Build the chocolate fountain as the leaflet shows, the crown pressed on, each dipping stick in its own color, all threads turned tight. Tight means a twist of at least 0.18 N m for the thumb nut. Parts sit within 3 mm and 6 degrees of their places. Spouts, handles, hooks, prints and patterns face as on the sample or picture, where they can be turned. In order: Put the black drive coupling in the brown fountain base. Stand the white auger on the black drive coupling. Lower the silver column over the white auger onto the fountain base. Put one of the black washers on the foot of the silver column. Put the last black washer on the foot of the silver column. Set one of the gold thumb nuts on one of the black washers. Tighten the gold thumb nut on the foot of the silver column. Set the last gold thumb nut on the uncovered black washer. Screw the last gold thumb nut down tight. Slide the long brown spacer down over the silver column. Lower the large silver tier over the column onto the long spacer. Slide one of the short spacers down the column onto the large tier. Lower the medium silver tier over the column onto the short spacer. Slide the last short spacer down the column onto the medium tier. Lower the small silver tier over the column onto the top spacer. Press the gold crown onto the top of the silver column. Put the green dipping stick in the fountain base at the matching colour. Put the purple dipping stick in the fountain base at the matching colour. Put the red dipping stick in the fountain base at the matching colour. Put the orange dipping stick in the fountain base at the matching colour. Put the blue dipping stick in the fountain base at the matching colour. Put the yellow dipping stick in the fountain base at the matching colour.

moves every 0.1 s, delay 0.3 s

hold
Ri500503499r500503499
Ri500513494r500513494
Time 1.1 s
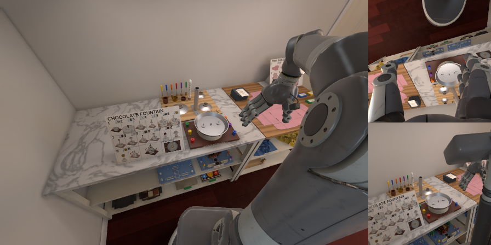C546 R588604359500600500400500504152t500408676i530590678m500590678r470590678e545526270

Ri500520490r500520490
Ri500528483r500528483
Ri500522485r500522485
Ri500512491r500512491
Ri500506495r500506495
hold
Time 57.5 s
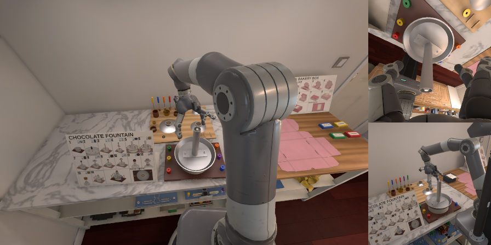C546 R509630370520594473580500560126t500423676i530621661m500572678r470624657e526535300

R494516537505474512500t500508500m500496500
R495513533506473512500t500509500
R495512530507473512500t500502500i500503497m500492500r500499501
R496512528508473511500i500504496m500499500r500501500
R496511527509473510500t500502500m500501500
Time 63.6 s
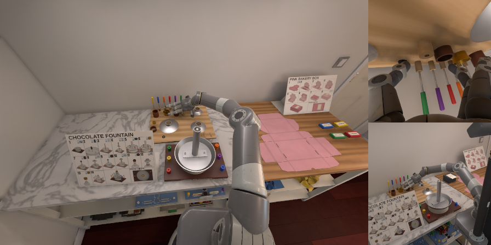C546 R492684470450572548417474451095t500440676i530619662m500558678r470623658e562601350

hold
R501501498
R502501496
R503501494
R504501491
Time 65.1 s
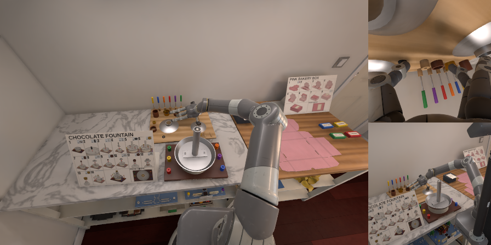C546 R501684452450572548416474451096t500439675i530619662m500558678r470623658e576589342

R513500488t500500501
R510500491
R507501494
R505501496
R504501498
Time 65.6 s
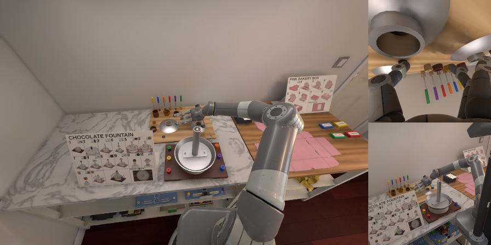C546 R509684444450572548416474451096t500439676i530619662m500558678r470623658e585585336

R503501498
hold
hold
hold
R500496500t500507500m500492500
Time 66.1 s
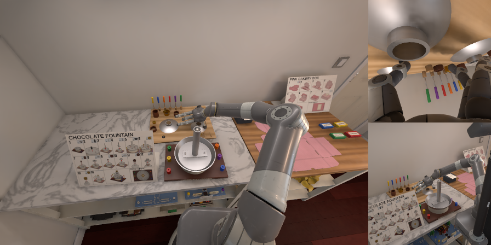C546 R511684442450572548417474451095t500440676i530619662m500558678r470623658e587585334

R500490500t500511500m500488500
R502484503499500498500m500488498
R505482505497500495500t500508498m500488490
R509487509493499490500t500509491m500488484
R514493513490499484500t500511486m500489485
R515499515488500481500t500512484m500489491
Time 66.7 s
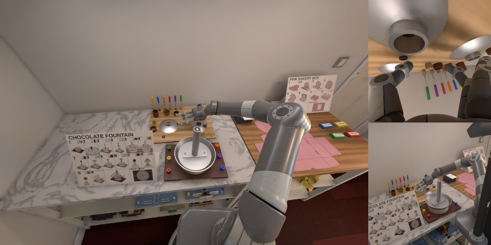C546 R512680442451573547416475451077t500448676i530619662m500548678r470623658e586582333

R514502515488500481500t500511489m500490497
R513506513490500483500m500494499
R511510510492500486500t500504498m500496500
R506512506495500491500t500503500m500498500
R502511503498500496500t500501502m500499500
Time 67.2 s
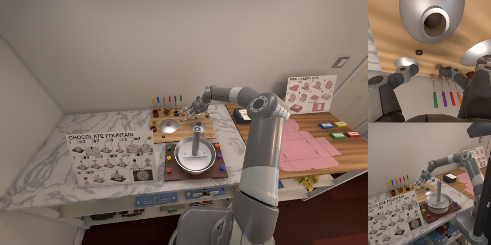C546 R520677449473591532412490453042t500464660i530619662m500529660r470623658e567577340

R502509501t500501500i500505496m500494498r500500499
R501506500t500504500i500506495m500499500r500502498
Rt500505499i500504496m500494498r500501499
Rt500503500i500503497m500502501r500504496
Ri500502498r500505496
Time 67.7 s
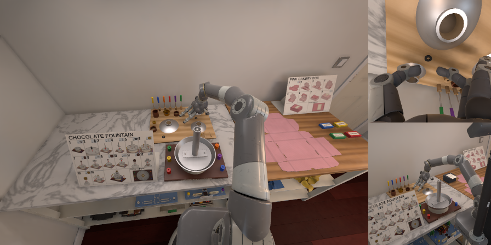C546 R523683451485596524411498454032t500469658i530619662m500525660r470623659e558583345

hold
Rr500503497
hold
hold
R500504500
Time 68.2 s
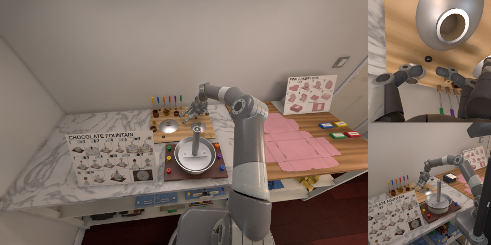C546 R523683451486596524411498454028t500473658i530624657m500524660r470624658e558583345

R500508501
R500512501499500500500
R500514500
R500513500
R501509500
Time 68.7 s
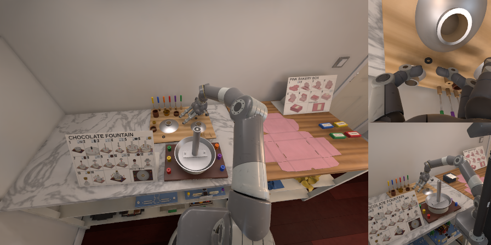C546 R523686452486596524411498454028t500473658i530625657m500525660r470625657e557584346

R501507500
R501505500
R500503500
hold
hold
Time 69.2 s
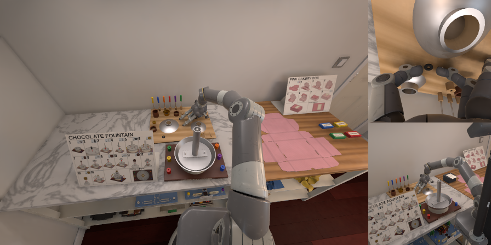C546 R523692452486596523411498454028t500473658i530625657m500525660r470625657e557587347

R500501500t500505500m500495500
hold
Rm500495500
Rt500503500m500495500
Rt500503500m500495500
Rm500495500
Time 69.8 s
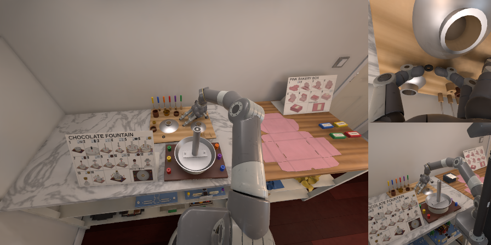C546 R523692452485596523411498454021t500477657i530625656m500521660r470625657e557588347

Rt500503500m500495500
Rt500499500i500499501m500498499
Rt500501499i500494505m500496497r500495504
Ri500493506m500495497r500493506
Rt500503499i500493506r500493506
Ri500492506m500495498r500492506
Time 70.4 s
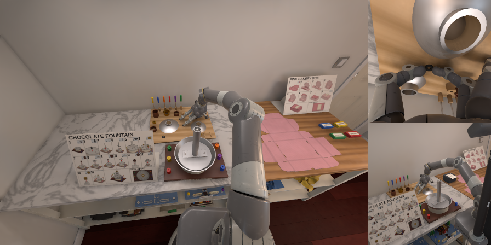C546 R523692452485596523411498454014t500479658i530625657m500516661r470625657e557588347

Rr500492506
Rt500504498i500492506r500492506
Rr500492505
R501500501i500492506r500492505
R501498501
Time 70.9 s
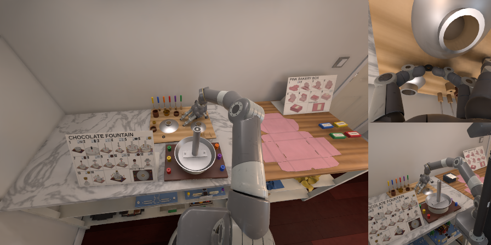C546 R523692452485596523411497454014t500478658i530621660m500515660r470614665e557588348

R501493501r500494503
R501488501i500492506
R502482496501501499500t500503499i500492505m500496498
R505476488i500493505m500497499r500502499
R509472477500503500500r500506497
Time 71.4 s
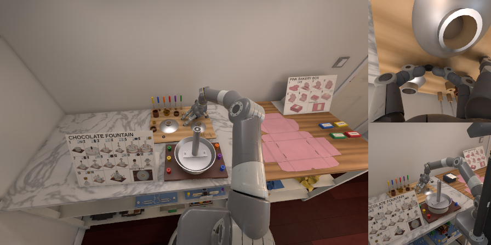C546 R523690451485596523411497454014t500478658i530616664m500515660r470604672e557587347

R512472463499507500500i500499501r500507496
R511474454499511500500t500502499i500501499r500506497
R509476449498514500500
R504478446497517500500m500496498r500502499
R496479446498519500500t500503499i500500501m500495498
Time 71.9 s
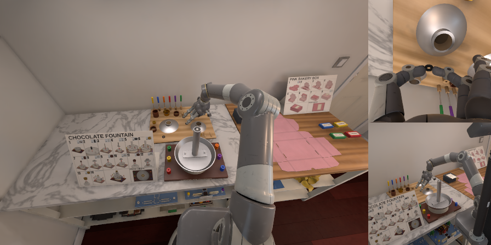C546 R527678441487596524409498459014t500479658i530607670m500516661r470606671e561571338

R486480451498521500500i500497502m500494497r500499500
R474481457498522500500t500504498i500495503r500497501
R466484464499522499500r500496502e469478474
R459486469499522500500i500495502r500494503e469484480
R456488472500522500500i500496502r500494503e468489484
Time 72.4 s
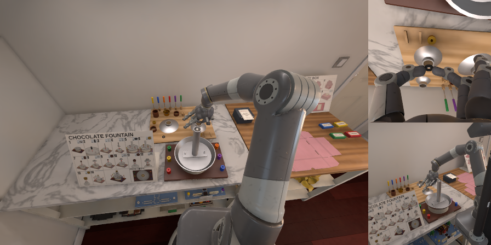C546 R526665413495596526400497492014t500479658i530609669m500516661r470609669e555545316

R454491474501522500500e469492487
R454493470501521500500
R457494466501520500500
R467497461502518500500
R481499456502516501500
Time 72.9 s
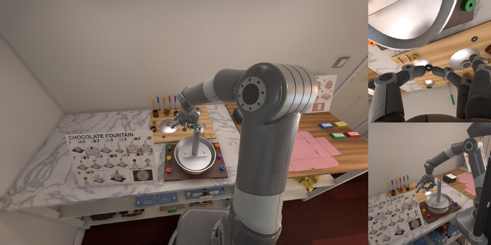C546 R505658395506596527406497534014t500479658i530601673m500516661r470601673e538536304

R498503453502513501500
R513507454501510500500
R520510461501507500500
R521511472500504500500
R517511482499502500500
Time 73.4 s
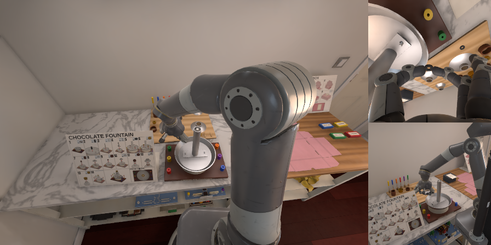C546 R491657373514595527422494563014t500479658i530601673m500516661r470601673e529531291

R510511491t500503499i500501500m500495498r500501500
R505511496i500504498m500496498r500505498
R502510499i500506497r500506497
R500507500i500506496r500506497
R500505500i500505497r500504497
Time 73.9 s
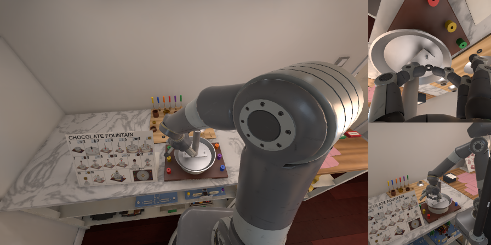C546 R500663358516595527427493568014t500479658i530601673m500516661r470601673e531528282

hold
hold
R500500500i500501499r500502499
hold
hold
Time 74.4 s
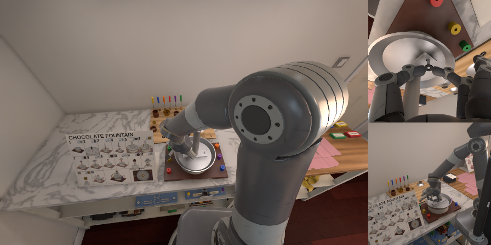C546 R500666358517595527427494568014t500479658i530609669m500516661r470608669e530529285

hold
R500501500
R500503500
R500505500
R500506500
R500507500
R500508500
R500508500
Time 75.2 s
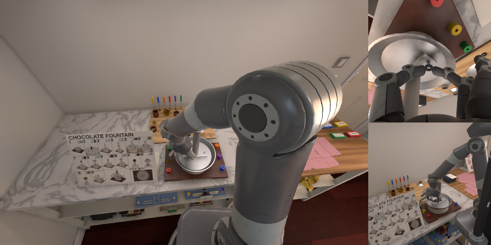C546 R500668358517595527427494568014t500479658i530610668m500516661r470610668e530529286

R500507499
R500504500
R500502500
hold
hold
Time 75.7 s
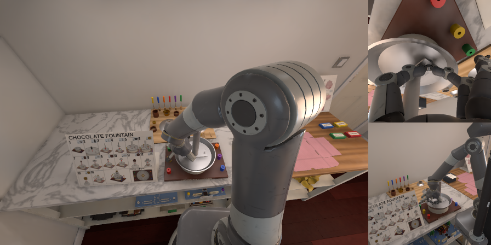C546 R500672358517595526427494568014t500479658i530610668m500516661r470610668e528531289

hold
Rt500501499m500498499
Rt500500499m500499500
Rt500498500m500502500
Rt500497500m500503500
Rt500495500i500502499m500507500r500502499
Rt500495500i500508495m500509500r500508494
